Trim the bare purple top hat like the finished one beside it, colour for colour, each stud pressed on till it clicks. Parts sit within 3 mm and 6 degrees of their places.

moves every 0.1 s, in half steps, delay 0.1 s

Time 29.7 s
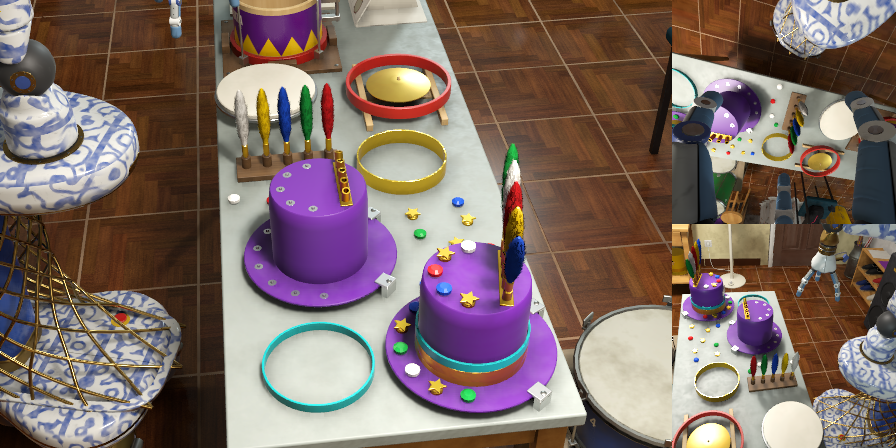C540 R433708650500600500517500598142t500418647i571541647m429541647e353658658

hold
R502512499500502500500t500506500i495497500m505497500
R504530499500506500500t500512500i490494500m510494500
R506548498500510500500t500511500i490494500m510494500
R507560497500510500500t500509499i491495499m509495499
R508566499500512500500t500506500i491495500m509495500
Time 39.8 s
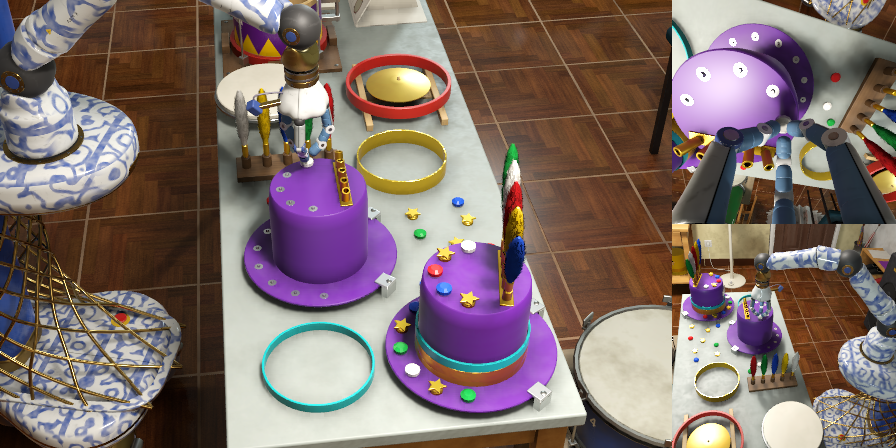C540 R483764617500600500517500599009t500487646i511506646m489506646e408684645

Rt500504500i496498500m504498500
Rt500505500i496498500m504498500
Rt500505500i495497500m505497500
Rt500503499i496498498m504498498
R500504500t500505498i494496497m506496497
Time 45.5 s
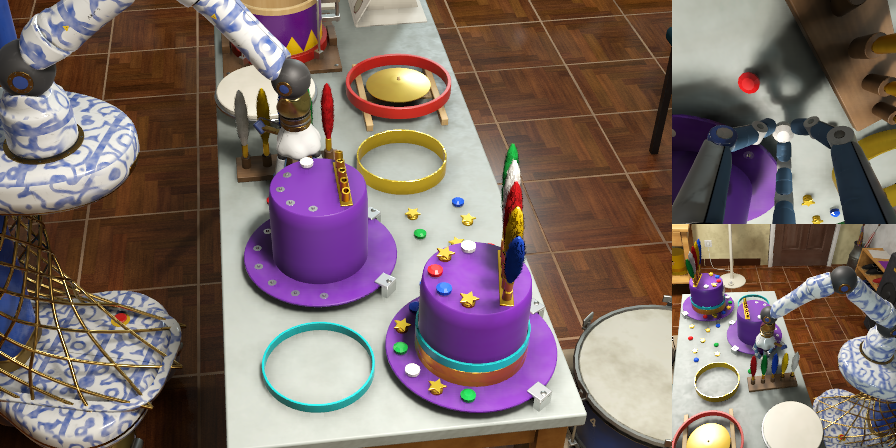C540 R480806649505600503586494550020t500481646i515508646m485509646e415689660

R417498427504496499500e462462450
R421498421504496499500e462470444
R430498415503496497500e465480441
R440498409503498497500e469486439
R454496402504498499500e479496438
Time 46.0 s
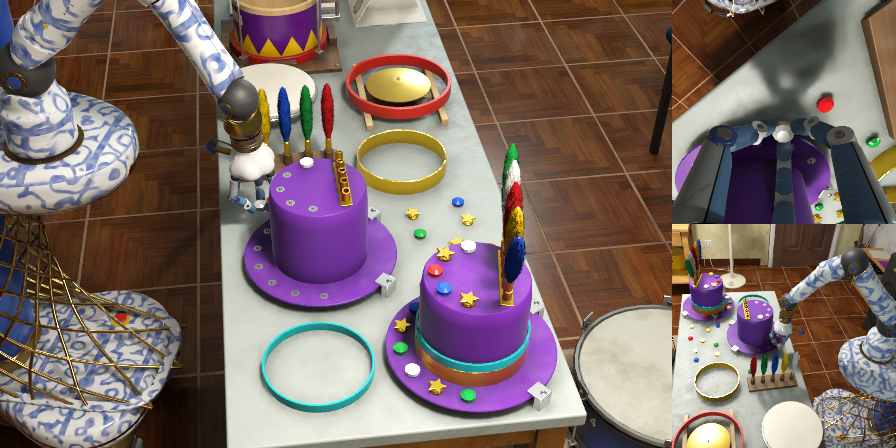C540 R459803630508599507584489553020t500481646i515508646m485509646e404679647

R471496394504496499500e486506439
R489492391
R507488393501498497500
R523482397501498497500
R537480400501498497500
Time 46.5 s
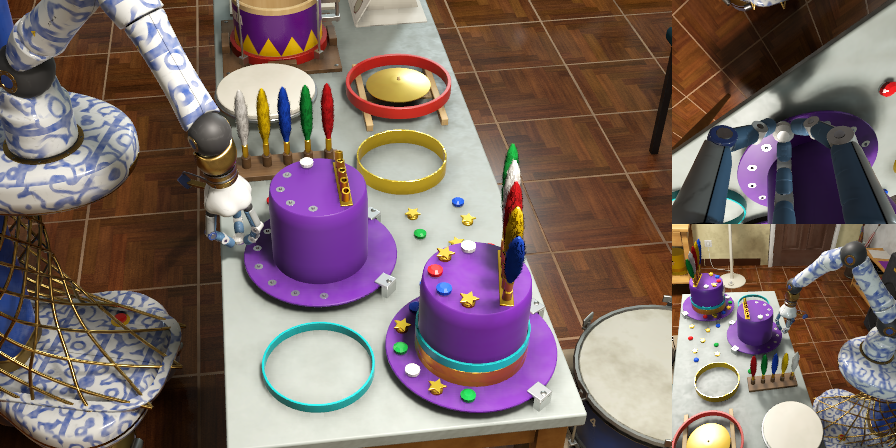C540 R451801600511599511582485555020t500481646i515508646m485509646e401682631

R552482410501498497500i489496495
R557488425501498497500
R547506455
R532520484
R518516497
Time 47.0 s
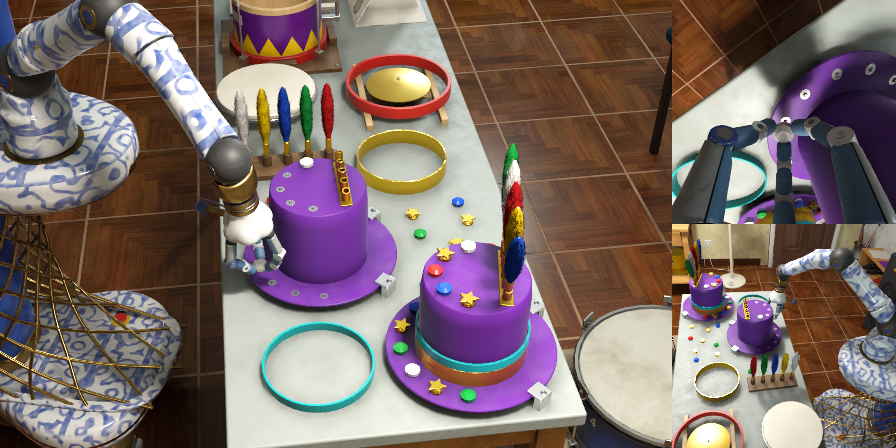C540 R463798579511599513581483556020t500481646i515509646m485509646e406694620

hold
R500500500499500498500
hold
hold
R502508506500504500500t500509496i489494494m511493494
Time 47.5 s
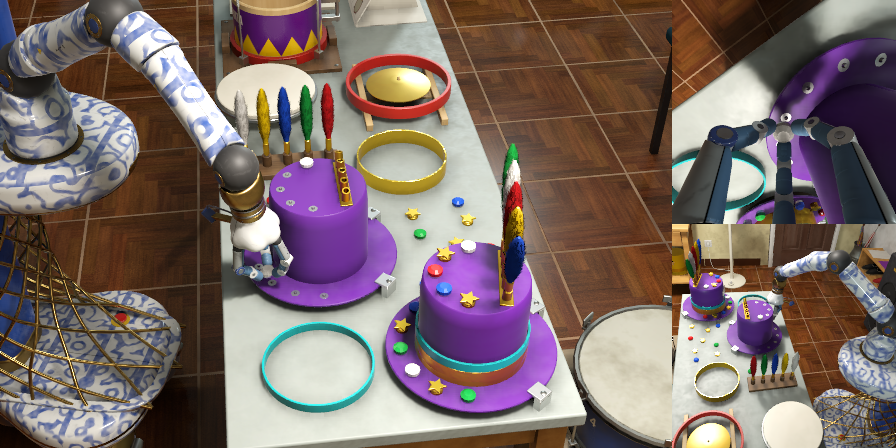C540 R465801579512599512581483556020t500481646i515509646m485509646e407696619

R505518509500508500500t500510496i488493494m512492494
R505522509501510502500i487493494
R504520505
R501518504502504499500
R501516502t500507497i490495495m510494495
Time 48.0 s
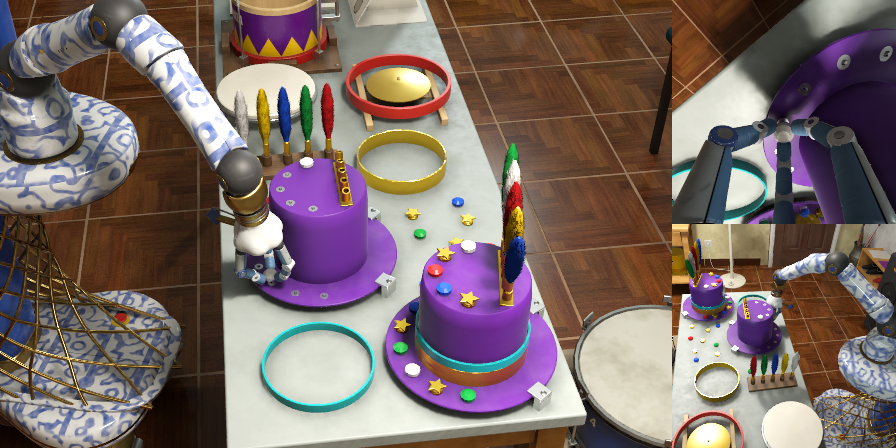C540 R466805580512599512584484552020t500482646i515509646m485509646e409698619

R500510500t500503499i497498499m503498499
Rt500499500i501500500m499500500
Rt500498500i501501500m499500500
Rt500497500i501501499m499500499
Rt500497500i502501499m498501499
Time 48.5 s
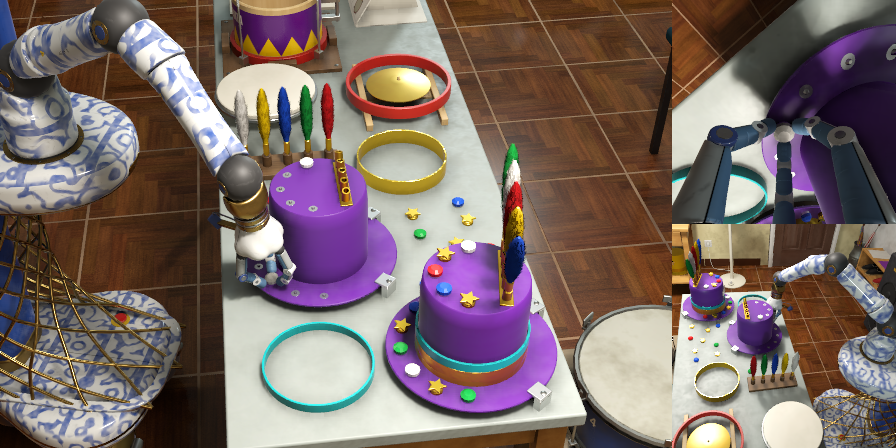C540 R467807581513598512584483551023t500481646i517510646m483510647e409699619

Rt500496500
Rt500496501m498501500
R500498500t500500501i500499501m501499501
R500486500t500503501i498498501m503498501
R501474502t500507501i495497501m505497501
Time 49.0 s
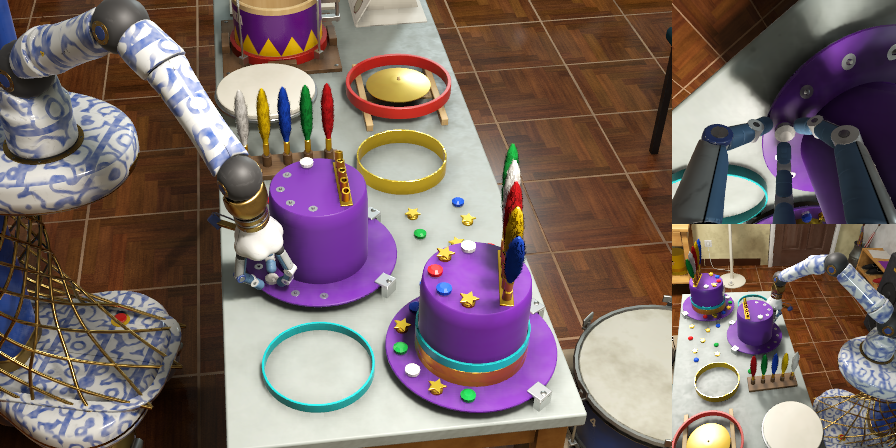C540 R466807581513598512584483551028t500477646i518511646m481511646e409699619

R501474504506500493500t500505500i496498500
R503482503512500487500t500506500i496498500m505497500
R503490501509500490500t500505500i495497500m505498500
Rt500504498i496497498m505497497
Rt500502500i498499500m502499500
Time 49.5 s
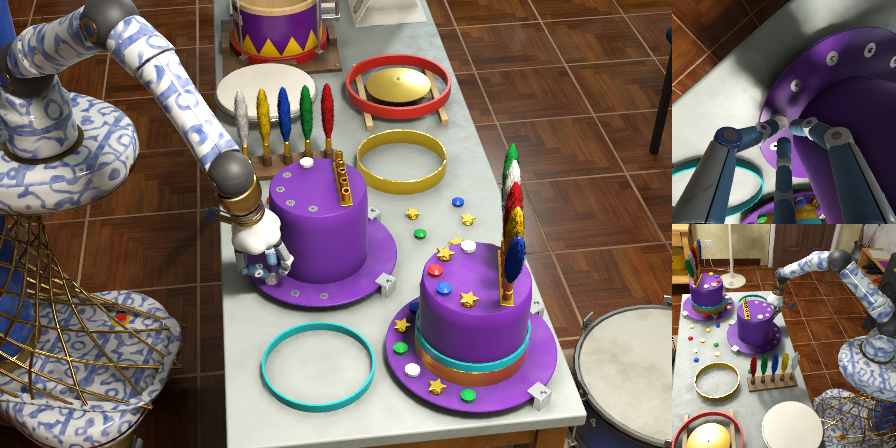C540 R467802581518597518583475550014t500485647i513508647m488507647e406696617

Rt500502499i498499499m503498499
Rt500505498i494497497m506496497
Rt500503500i497498500m503498500
Rt500503501i498499501m503499501
Ri499500502
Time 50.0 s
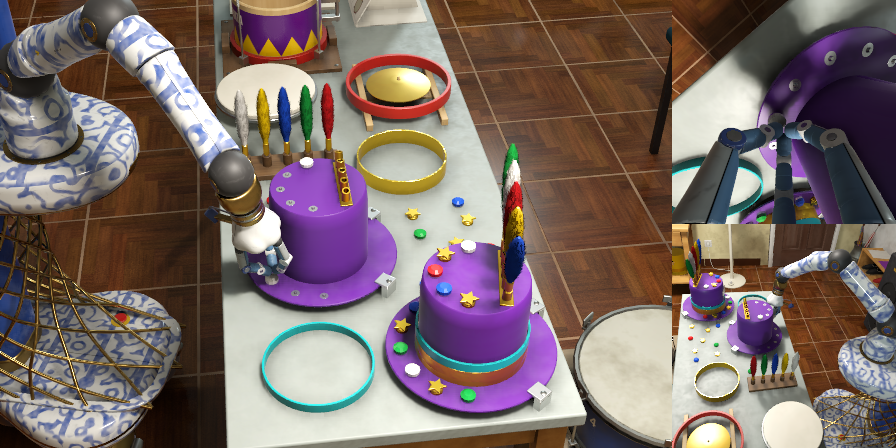C540 R467802581519597518583475550002t500490645i508505645m493504645e406696617

Rt500504501i497498501m503498501
R500502500t500505500i496498500m503498500
R500510500t500503499i497498498m504497498
R500518500t500506497i494496496m507496496
R500522500i493496496m508495496
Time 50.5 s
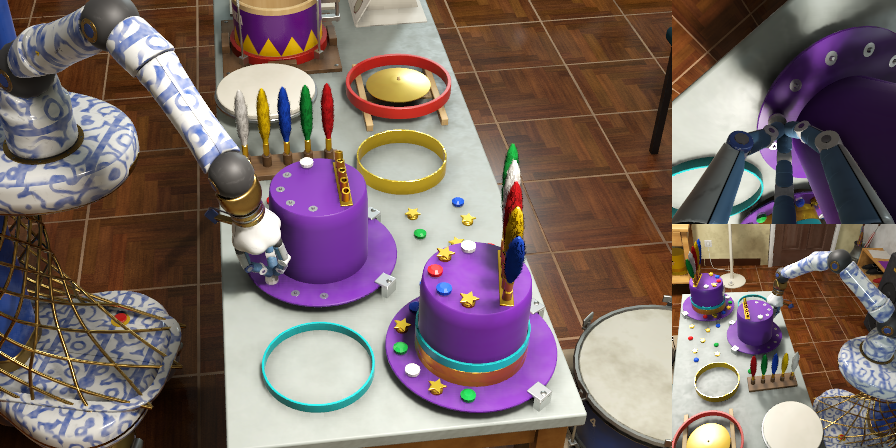C540 R467803581519597518583475550000t500493648i507504648m494504648e406697616

R501526502502500499500t500508496i489493494m512492493
R501526502t500510495i484490490m516489489
Rt500505498i490492494m511491493
Rt500504498i491493495m509492494
hold
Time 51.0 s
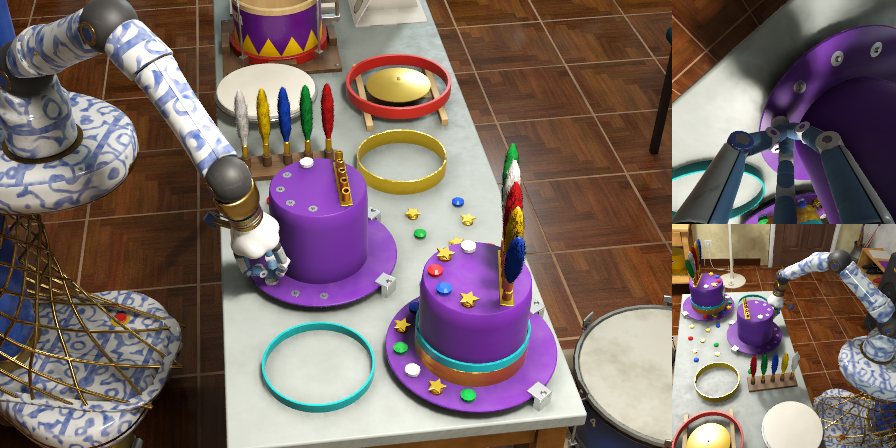C540 R467804581520596518583474550000t500497645i507506647m495506647e406698615

Rt500504499
R503526503
R503528503
R504530505
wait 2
R504518505
R504508505
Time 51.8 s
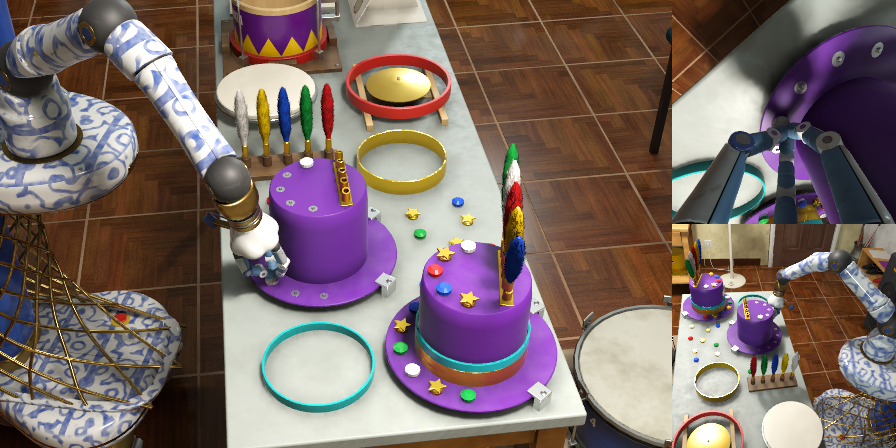C540 R467804581520596517583474550000t500497645i507506648m495507647e406698615

R504498505
R503492503499498503500t500504498i490492494m511491494
R501492502492488507500t500507496i489492493m512491493
R497494499487480511500
R499498498488486509500t500501498i495497496m505496496
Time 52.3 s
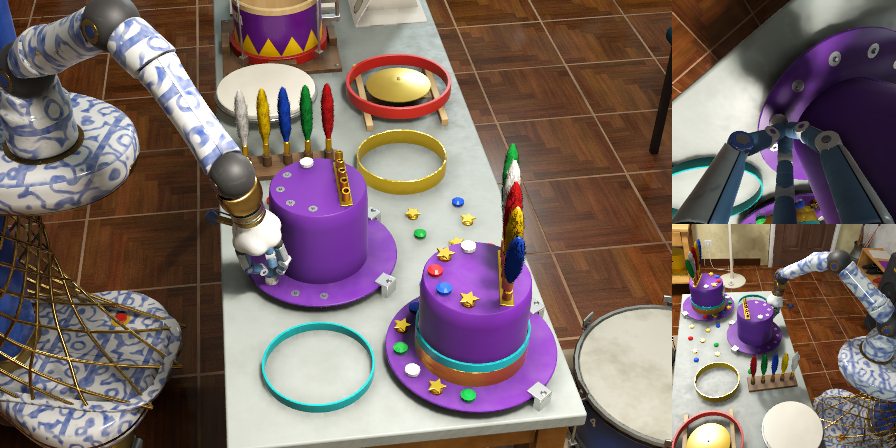C540 R467803581517597516582477553000t500494647i507504647m495505648e407697617

Rt500488500i507504499m492503499
Rt500480500i515509499m483508499
Rt500481500i516509500m483509499
Rm487507500
Rt500496500
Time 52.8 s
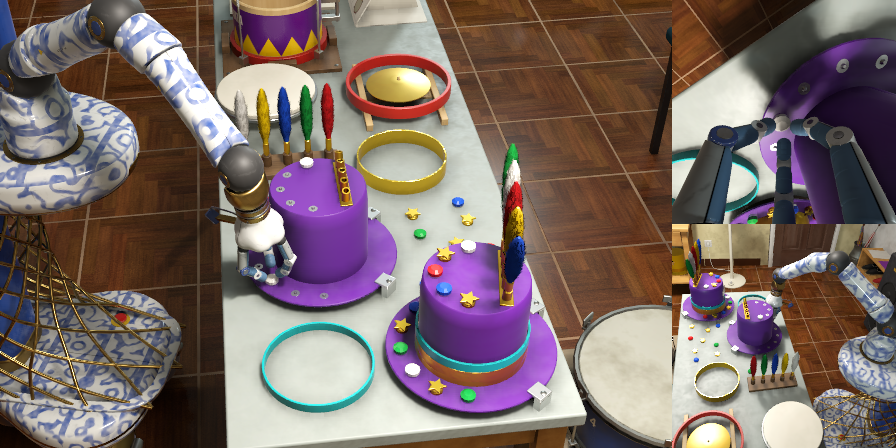C540 R467802581512599512579483559026t500477647i517510646m483510646e408697619

hold
R500502500
R500510500
R498518501
R498522501e509512501
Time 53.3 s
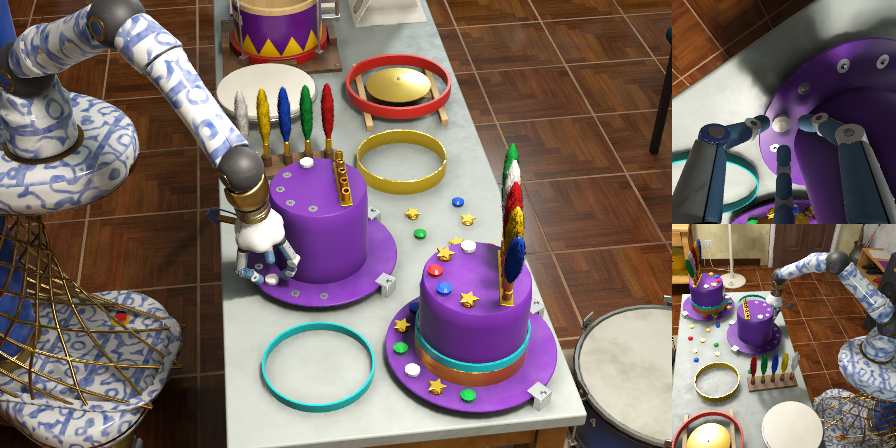C540 R467803581512599512579483559038t500473647i523513647m477513646e408697619

R500520500
R500512500
R500504500
hold
hold
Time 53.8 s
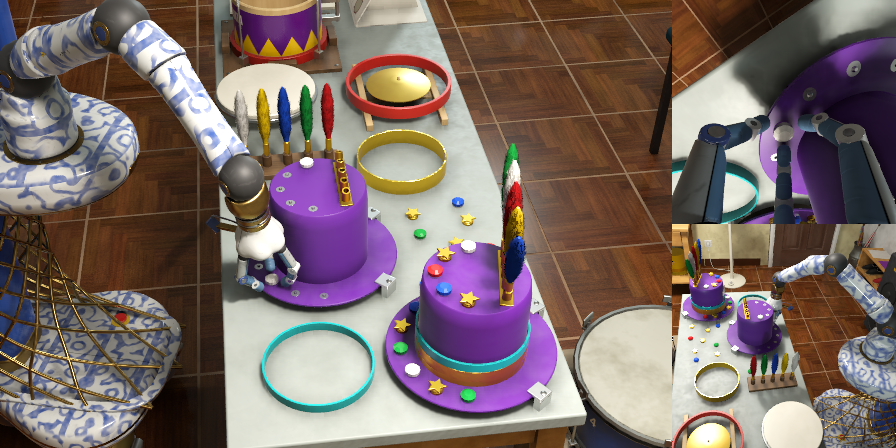C540 R467807581512599512579483559038t500473647i524513647m477513646e410700619

Rt500506500i495497500m504498500
Rt500511500i490495500m509495500
Rt500507500i495497500m505497500
Rt500506498i492496497m508496497
Rt500511494i486492492m513492493
Rt500518490i479488486m521488487
Rt500519490i479488486
Ri480488487
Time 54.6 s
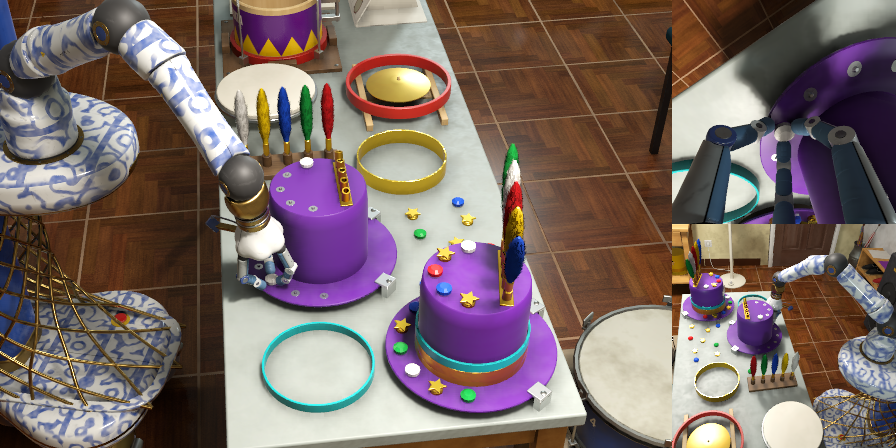C540 R467807581512599512579484559021t500479647i515509645m485508645e410700619

Rt500520490i481488488
hold
hold
hold
hold
Ri482488489
hold
hold
hold
hold
hold
hold
Ri482487489
hold
Rm518489489
hold
hold
hold
hold
Ri482487489
Rt500520489
Ri483487489m518489488
hold
Rm518489489
hold
Rt500521489
hold
hold
hold
hold
hold
Rm517489489
hold
hold
hold
hold
hold
Ri483487489
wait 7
Rm517488489
Ri484487489
hold
hold
Ri484487490m517489490
hold
hold
hold
hold
hold
hold
Rm517488490
hold
hold
Rm517488489
hold
hold
hold
hold
hold
hold
R500500500503506497500
R500500500505514496500
R500502500507518495500m516488489
R498502501507516495500t500517492i487490493m511491493
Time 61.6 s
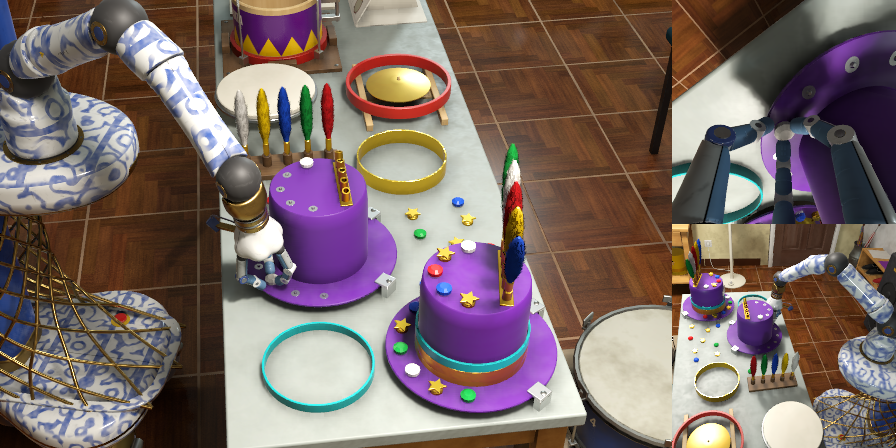C540 R467807580514598513582481554021t500478647i517507645m487507644e409699618

Rt500506498i495497498m502498499
R499502503502504499500t500499500i499501500m497501502
Ri500502500m496502502
Rt500498500i501502500
Rt500498500i502502500m496503501
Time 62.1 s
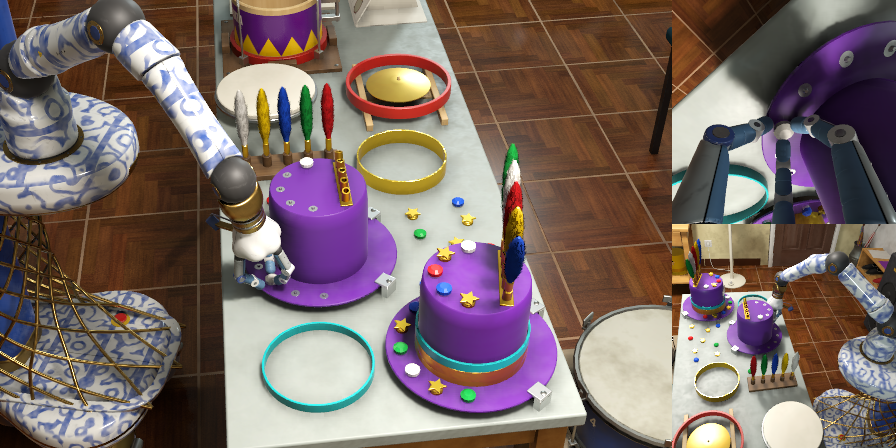C540 R467807581517598514584478549023t500477647i517508646m486507644e408698617

Rt500495500i504502500m495503501
Rm495503500
Rt500494500m497501500
Rm499500500
R500500500t500497500
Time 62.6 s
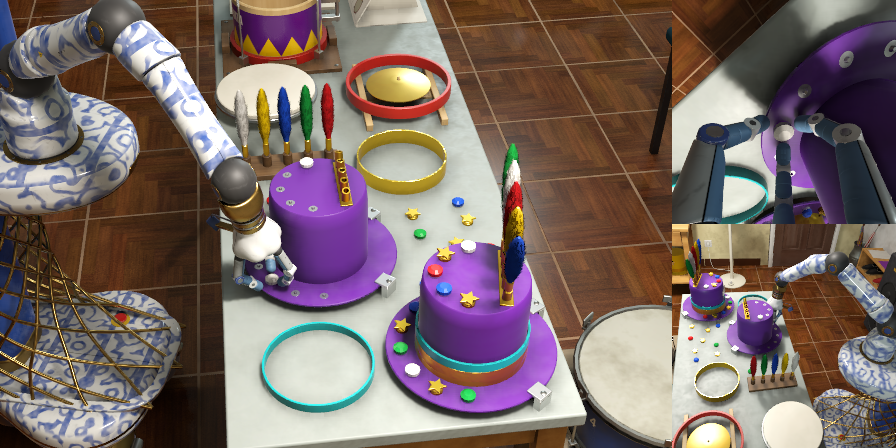C540 R467807581517598514585478549033t500472646i521510646m480510645e408699617

Rt500501501i501501500m499501501
Rt500502500i501502500m498502501
Rt500503500i502503500m497502501
Ri501502501m498502501
Rt500500501i498500501m501500501
Rt500499500i493497501m507497501
Rt500502499i498499499m502499499
Rt500507498i495497497m505497497
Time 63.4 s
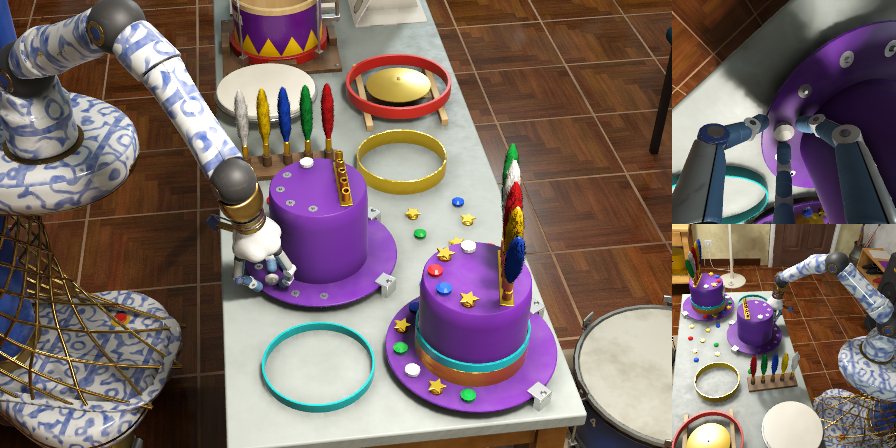C540 R467807581517598514585478549033t500472647i519511647m481511647e408699617

Rt500509498i495497497m505497497
Ri495497498m505497498
Rt500505499i495497499m505497499
Rt500506498i495497498m505497498
Rt500505499i497499499m503498499
Ri498499499
hold
hold
Ri498498499
hold
hold
Rt500505498
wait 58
R500502500503508497500
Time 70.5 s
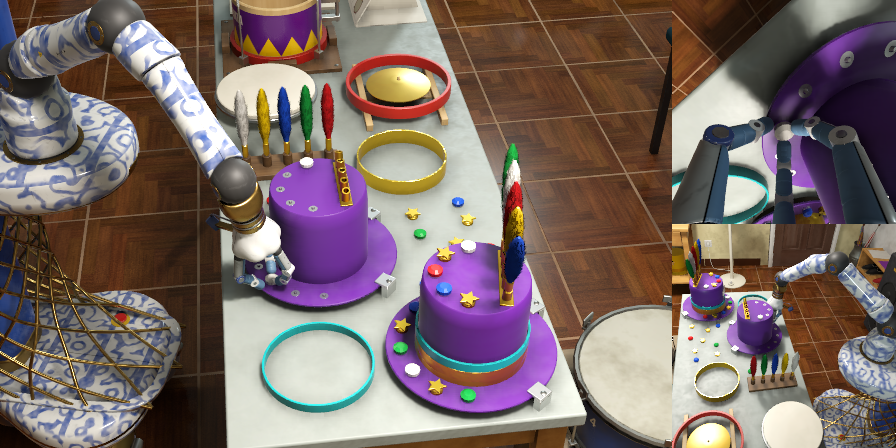C540 R466807581517598514585479549023t500478646i515509645m485509645e408699617

R500502500505514496500
R500502500507516495500i497499499
R499504503507516497500i497499499
R499504503506510498500t500502499i499500500m499500500
R501502504t500498500i504503501m494503502
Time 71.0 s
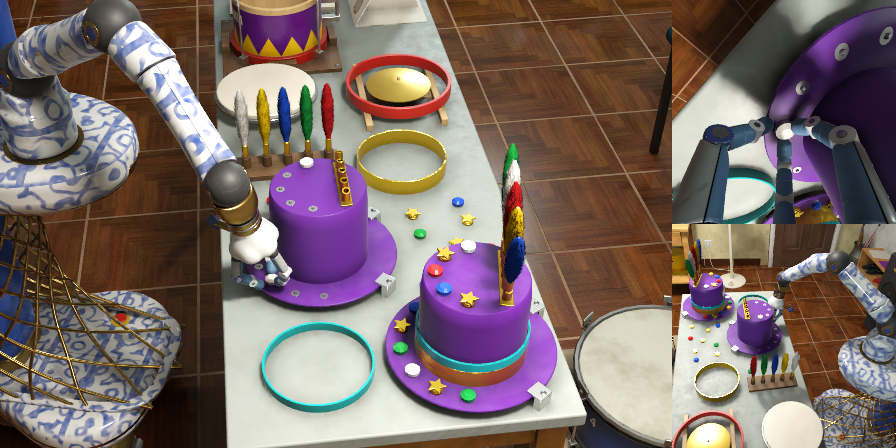C540 R466807580521597516589475539022t500478646i516509645m486509644e407698616

Rt500496500i507504501m491504502
Rt500496501i507505502m491504502
Rt500496501i505503501m495503501
Rt500496501
Rt500496501
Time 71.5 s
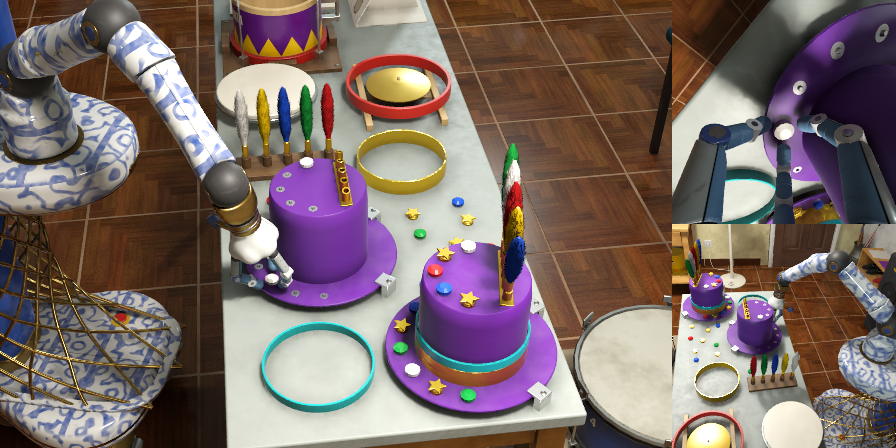C540 R467807580521596516589474537035t500475646i522513646m478512646e407698616

hold
Rt500497501
R500502500
R500500500t500499501
R501488502500496500500
R501478502498490501500t500501500
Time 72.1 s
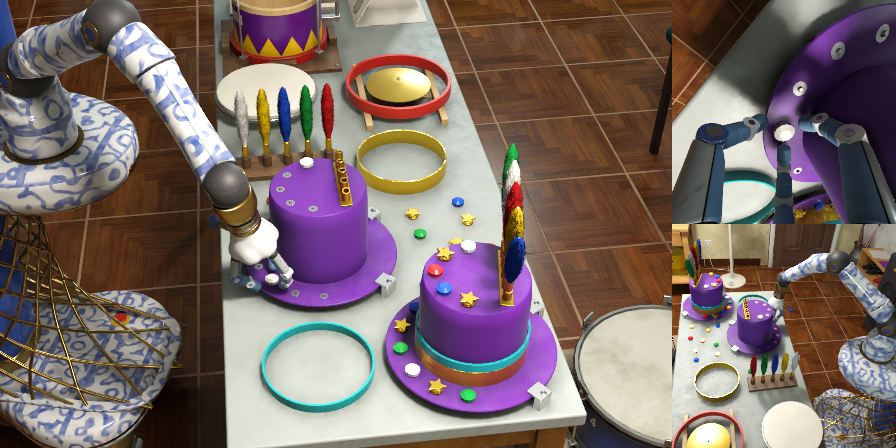C540 R466807581521596517589474537040t500471647i524514647m477513647e407698616

R503476503494482502500t500502500
R503480503491474504500t500502499
R503484503491472504500
R503488503493474503500
R503492503496484501500
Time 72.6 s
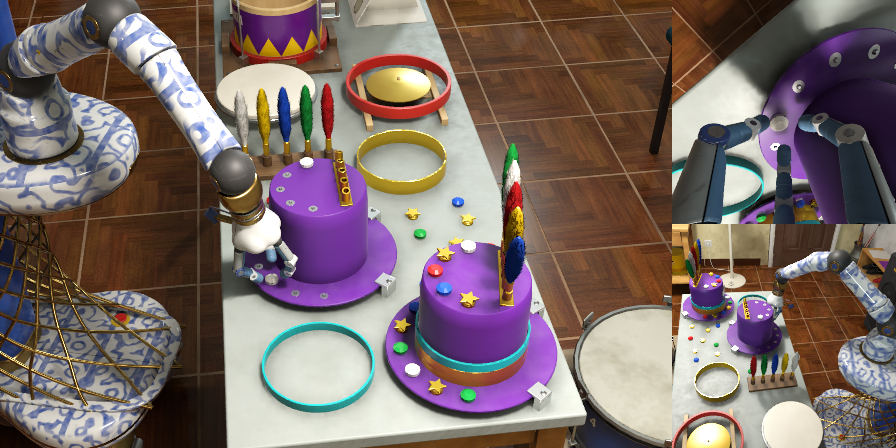C540 R467802581517597515583477551038t500473647i524514647m477513647e407696618

hold
hold
Rt500502500i498499500m502499500
Rt500505500i496497500m504497500
hold
Rt500505500i496497500m504497500
